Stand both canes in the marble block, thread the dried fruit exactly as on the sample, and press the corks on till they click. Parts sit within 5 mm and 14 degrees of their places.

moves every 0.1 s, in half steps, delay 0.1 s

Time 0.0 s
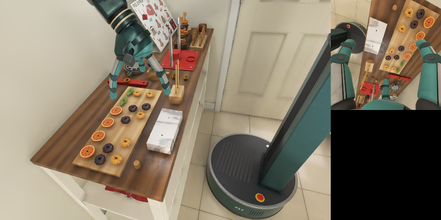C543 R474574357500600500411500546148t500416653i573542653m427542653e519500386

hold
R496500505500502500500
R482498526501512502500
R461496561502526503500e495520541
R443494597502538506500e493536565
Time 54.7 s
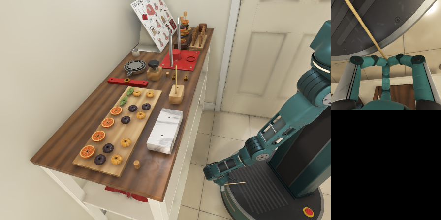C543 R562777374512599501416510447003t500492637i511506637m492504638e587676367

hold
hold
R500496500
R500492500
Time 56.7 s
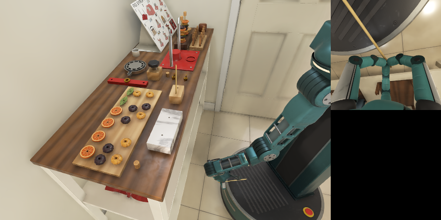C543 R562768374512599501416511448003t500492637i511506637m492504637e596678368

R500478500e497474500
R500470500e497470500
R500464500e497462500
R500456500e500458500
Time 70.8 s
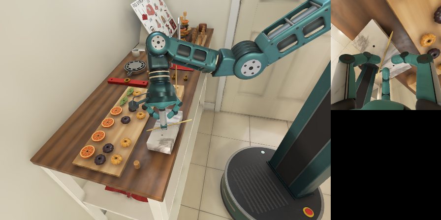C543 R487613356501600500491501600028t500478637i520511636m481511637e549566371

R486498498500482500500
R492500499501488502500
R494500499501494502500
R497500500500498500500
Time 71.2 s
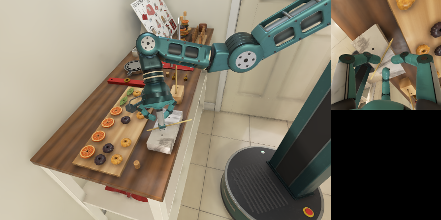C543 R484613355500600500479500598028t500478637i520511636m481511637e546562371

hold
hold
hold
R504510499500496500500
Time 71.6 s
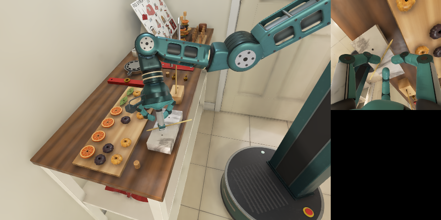C543 R484613355500600500479500598028t500478637i520511636m481511637e546561371

R506520498500492500500
R508524497500492500500
R506522498500494500500
R504522499500496500500
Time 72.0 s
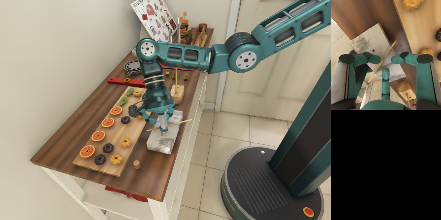C543 R485617355500600500474500596028t500478637i520511636m481511637e547563371

R500518500
R500510500
hold
R500502500
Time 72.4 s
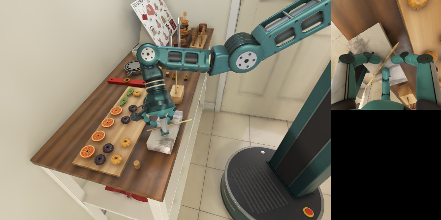C543 R486619355500600500473500596028t500478637i520511636m481511637e547563371

hold
hold
Rt500503500i498499500m502499500
Rt500505500i496498500m504498500
Rt500505500
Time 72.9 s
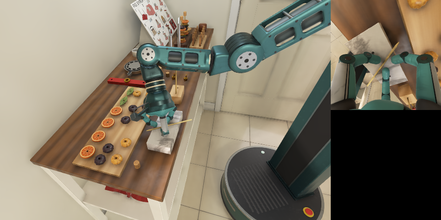C543 R486620355500600500473500596024t500480636i518510636m482510636e547562371

Rt500504500i496498500m504498500
Rt500504500i496498500m504498500
Ri496498500m504498500
Rt500504500i496498500m504498500
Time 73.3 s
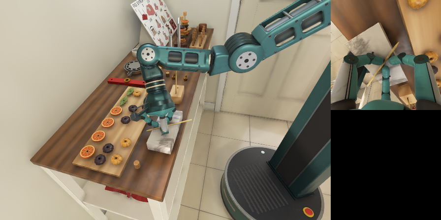C543 R486620355500600500473500596014t500485636i514508636m487508636e547562371

Rt500504500i496498500m504498500
Rt500504500i496498500m504498500
Rt500504500i496498500m504498500
Rt500499500i496498500m504498500
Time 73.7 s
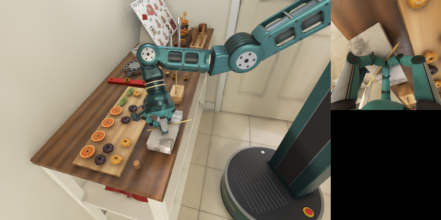C543 R486619355500600500473500596006t500489637i510506637m490506637e547562371

Ri495497500m505497500
hold
Rm502499499
Rt500503498i498499497m503499497
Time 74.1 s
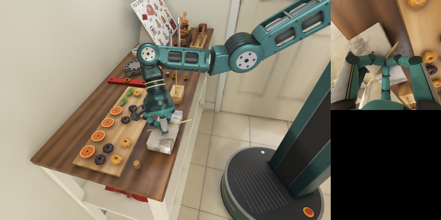C543 R485619355500600500473500596003t500487637i507504637m493504637e547562371

Rt500504498i496498496m504498496
hold
R500500500
R500496500
R500490500
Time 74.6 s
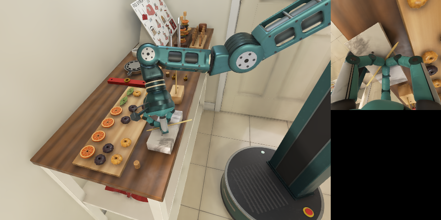C543 R486619355500600500473500596003t500488636i508504637m493504637e547562371

R500486500t500504498
R500484500
R500482500
R500480500
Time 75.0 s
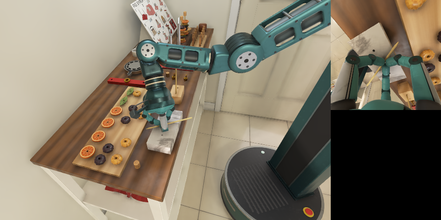C543 R486616355500600500473500596003t500488636i508504637m493504637e547562371

R500482500
R499484498
R500488500
hold
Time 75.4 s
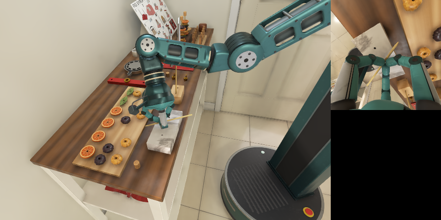C543 R486613355500600500473500596003t500488636i508504637m493504637e546562371

R500498500
hold
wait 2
R498492497496498505500
R494482492493496510500
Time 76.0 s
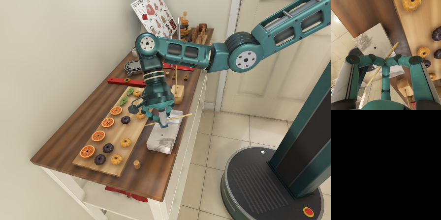C543 R485612355500600500473500596003t500488636i508504637m493504637e547562371

R492474489488496514500
R488466484484494519500
R486458481484492525500
R484456479480492527500
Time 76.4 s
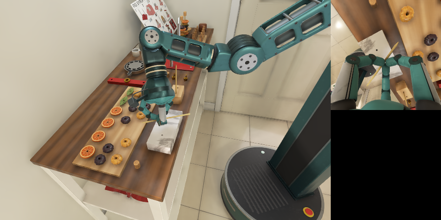C543 R483606351487599490469505595003t500488636i508504637m493504637e549566372

R486458478481492529500
R487460480481492529500
R487472480480494530500
R488482481481494532500
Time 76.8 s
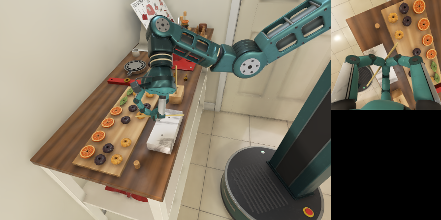C543 R479596347467591476461510592003t500488636i508504637m493504637e553571373

R491486484484496532500
R494486485484496532500
R495484486484496532500
R497480490484498532500
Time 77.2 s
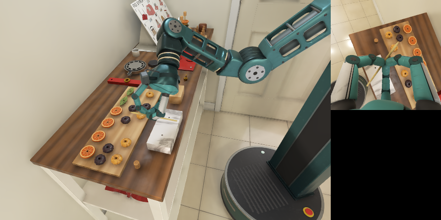C543 R476593343448577464456511589003t500488636i508504637m493504637e560577374

R500476493484500532500
R501474494485500534500
R505470496485502534500
R507468500487502532500
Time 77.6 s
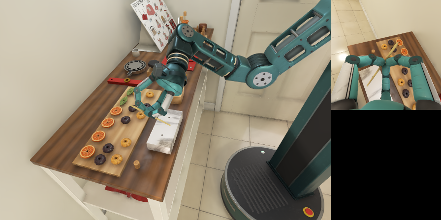C543 R476587341431558457453509588003t500488636i508504637m493504637e568584375

R508470501488504534500
R511474504488504534500
R516486508488506534500
R520500510488506534500
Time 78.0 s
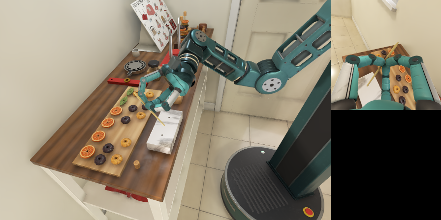C543 R478580342418535455454505588003t500488636i508504637m493504637e578589375

R522512513489508533500
R524518515491510532500
R522528516491508529500
R520536513494508525500
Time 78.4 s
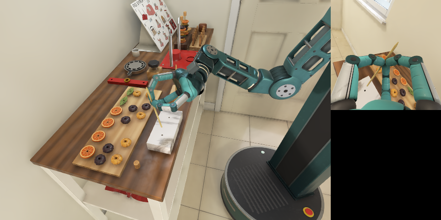C543 R482582344410510459458501591003t500488636i508504637m493504637e591595374

R512534509496506515500
R505524504
R500514500
R499508498500500500500
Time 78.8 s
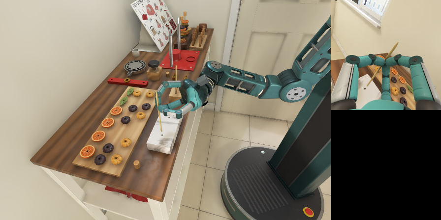C543 R484588346408501461461499592003t500488636i508504637m493504637e595596373

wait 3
R500500500
hold
hold
R503504500
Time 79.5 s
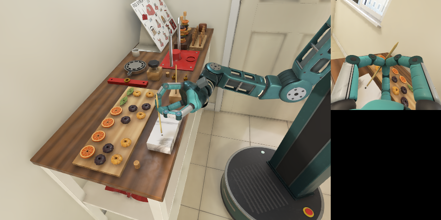C543 R484589346408501461461499592003t500488636i508504637m493504637e595596373

R503510500
R501510502
R500508500
hold
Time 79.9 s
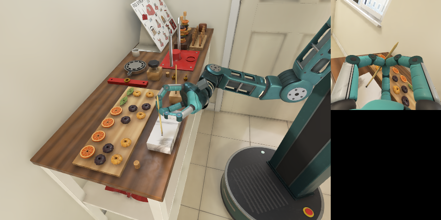C543 R485590346408501461461499592003t500488636i508504637m493504637e596596373

R500504500
hold
R500500500
hold
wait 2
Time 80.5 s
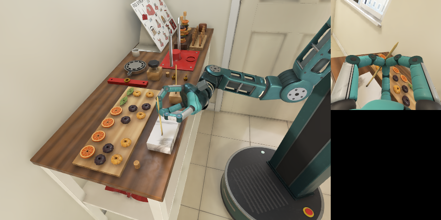C543 R485591346408501461461499592003t500488636i508504637m493504637e596596373

R500502500
R500504500
R500506500
R500506500
R500504500
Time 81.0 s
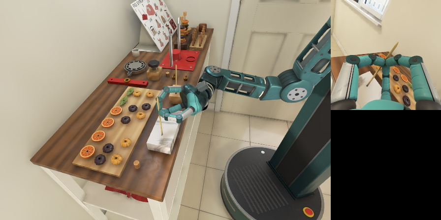C543 R485592346408501461461499592003t500488636i508504637m493504637e596596373

R500502500
R500502500
hold
hold
hold
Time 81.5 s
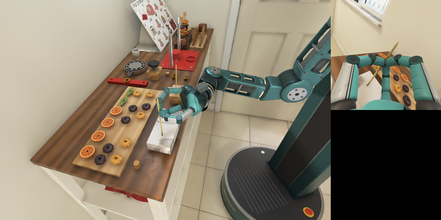C543 R485592346408501461461499592003t500488636i508504637m493504637e596596373

hold
R500508500
R500514500
R500518500
R500518500
R499518498
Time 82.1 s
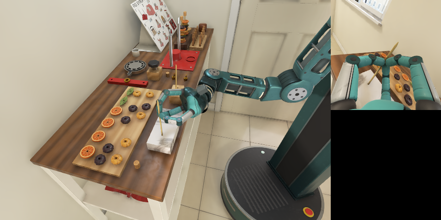C543 R485595346408501461461499592003t500488636i508504637m493504637e596596373

R499514498
R500510500
hold
hold
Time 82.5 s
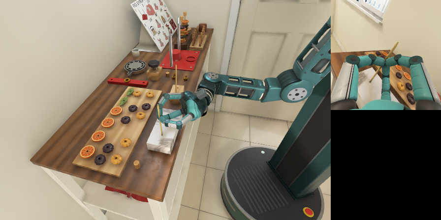C543 R485598346408501461461499592003t500488636i508504637m493504637e596596373

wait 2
Rt500502499i498499497m502499497
R500498500t500494500i506504499m494504499
Rt500485501i515509500m485509500
R500498500t500482503i518510501m482510501
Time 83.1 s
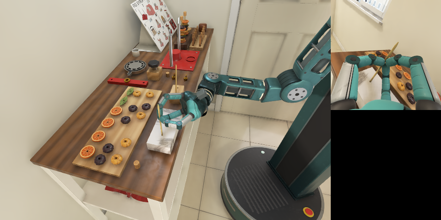C543 R485598346408501461461499592008t500485636i510506635m491505635e596596373

R500496500t500487502i514508501m486508501
hold
R500498500
R503498500t500500499
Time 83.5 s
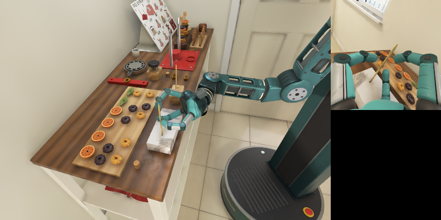C543 R485598346408501461461499592043t500469638i526515637m475515637e596596373

R511502504
R519506508497502500500
R522504509495506496500t500500499
R522498509492510493500
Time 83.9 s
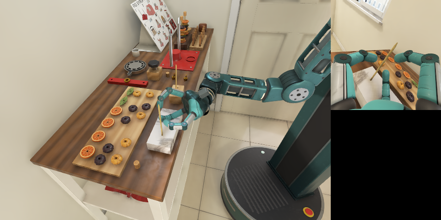C543 R487598347407501462462501593044t500470637i526515637m474515637e600597373

R523492508490512490500
R523488508489514488500
R522486506488518487500
R519484506486520485500
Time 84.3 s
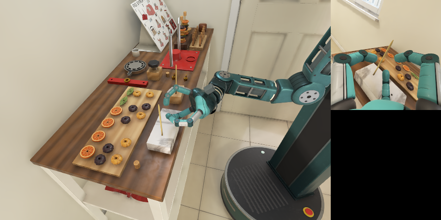C543 R492596349404506471472510596044t500470636i526515637m474515637e608598371

R516482505485520484500
R516484505485522484500
R515486504485522484500
R514486505484520485500
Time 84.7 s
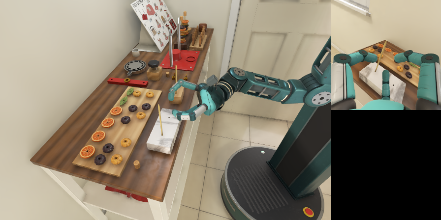C543 R496593350402515486490523597044t500470636i526515637m474515637e616599369

R514484505484520485500
R514484505485520484500
R514484505485520484500
R512486503486520485500
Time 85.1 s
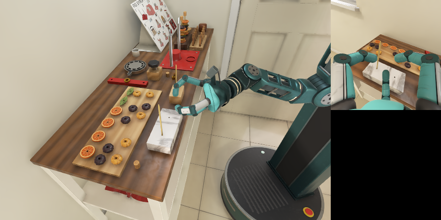C543 R499590352403526498508535594044t500470636i526515637m474515637e620599369

R510490503489516488500
R507492502491510492500
hold
hold
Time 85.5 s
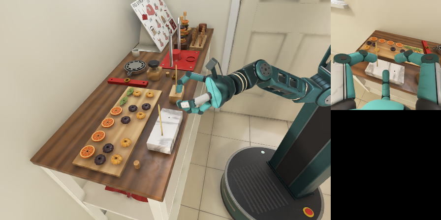C543 R501588353406534505520541589044t500470636i526515637m474515637e620599370

hold
Rt500498502i502501502m498501502
Rt500487510i512507510m488507510
Rt500468517i529517517m471517517
Rt500454514i538522514m462522514
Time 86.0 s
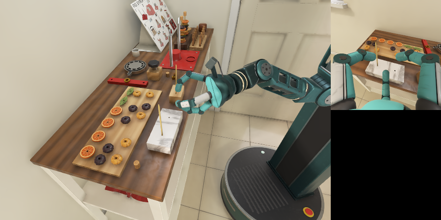C543 R501588353406534505520541589070t500457647i538522647m463522647e620599370

Rt500464507i534520506m465520506
Rt500476499i522512499m478513499
Rm490506498
hold
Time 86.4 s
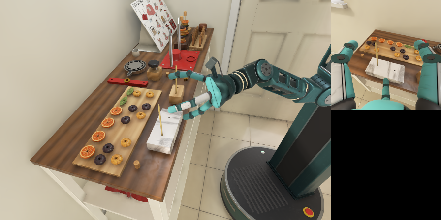C543 R501588353406534505520541589148t500418653i572541653m428542653e620599370

hold
Rt500499500
R499494506499502498500t500510500i495497500m505497500
R499484516497504492500t500513500i490494500m510494500
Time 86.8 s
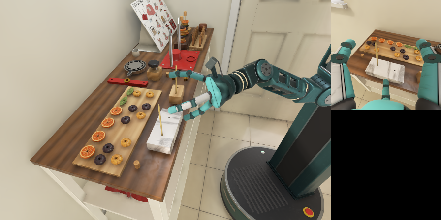C543 R501588353406534506520541589148t500418653i572541652m428541653e620599370

R498470531495506486500t500512500i489494500m510494500
R497458547494508479500t500507500i490494500m510494500
R498454561493512473500t500505500i490494500m510494500
R504458572490516470500t500504500i490494500m510494500
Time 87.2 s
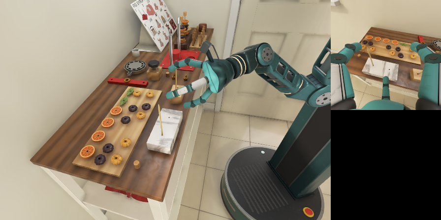C543 R501580363412547509531541586119t500431653i558534653m441534653e610598370

R512472576487520470500t500505500i490494500m510494500
R516490575487522470500t500507500i490494500m510494500
R521506572489522471500t500508500i490494500m510494500
R524514569487524472500t500508500i490494500m510494500
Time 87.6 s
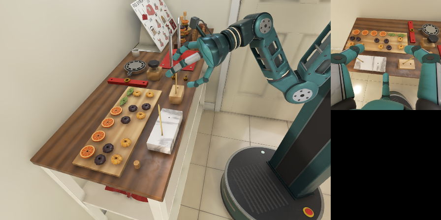C543 R505578379427566516552540575096t500439653i546527653m454527653e598597374

R527516567488524474500t500508500i490494500m510494500
R531516565488524474500t500509500i490494500m510494500
R535514561488526477500t500509500i490494500m511494500
R539512559488528477500t500510500i489494500m511494500
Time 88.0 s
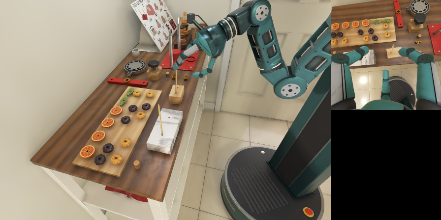C543 R512582393444580520572536560071t500449653i535520653m465520653e594595378

R539512556486528478500t500512500i489494500m511494500
R541510555487528480500t500512500i489494500m510494500
R543508551486528481500t500512500i495497500m505497500
R545506547486528481500t500513500i496497500m504497500
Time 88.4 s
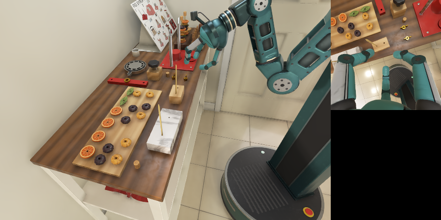C543 R522584405461590521587529539044t500463653i523513653m477514653e591593383

R548508544486530481500t500512500
R548512541487530482500t500502499i494496498m506496498
R547518537486530485500t500502500i499499500m501499500
R546524535486530485500t500502500
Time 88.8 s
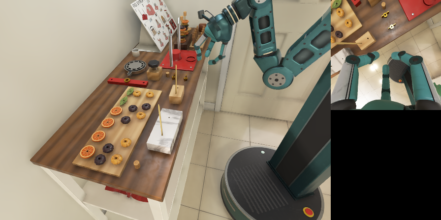C543 R533587414477596517597521516032t500472652i519511652m481511652e591593388

R547532530485530484500t500504500
R546536528486532485500
R547540527486532488500
R548542524486532488500
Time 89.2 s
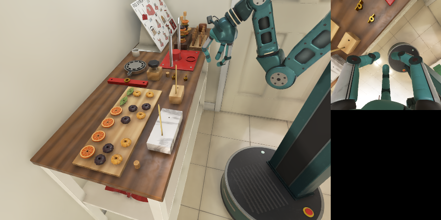C543 R544595419490599510599511491032t500475652i521512653m479512653e595594388

R546540521486530488500
R540536517489528488500
R532528513492524493500
R522522509494516495500
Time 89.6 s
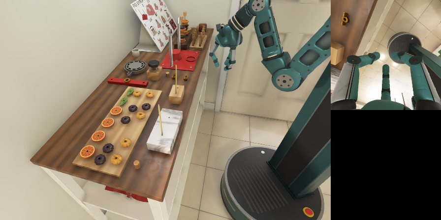C543 R553602423498600502595502470032t500475652i521512653m479512653e601596386

R512512506498508497500
R504504502499504498500
hold
hold
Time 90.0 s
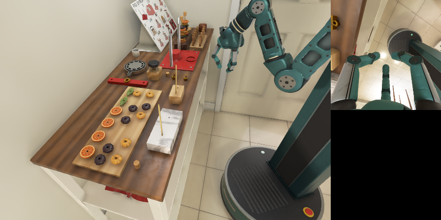C543 R555604424500600500594500466032t500475652i521512653m479512653e601596386

hold
R500492500e502492499
R500478500e502478499
R500464500e502464499
R500454500e498456501
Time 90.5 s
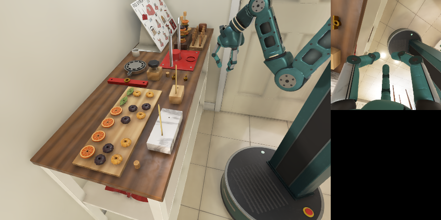C543 R555601424500600500594500466032t500475652i521512653m479512653e601591386

R500444500e493454508
R500450500e495456504
R500456500e498458501
R500460500e502458499
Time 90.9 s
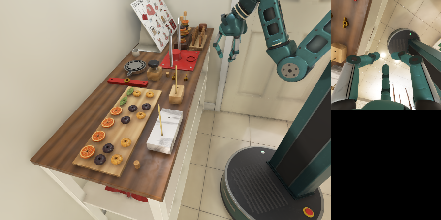C543 R555590424500600500594500466032t500475652i521512653m479512653e600582387

R500458500e502458499
R502456499e500458500
R500458500e500458500
R500460500e502458499
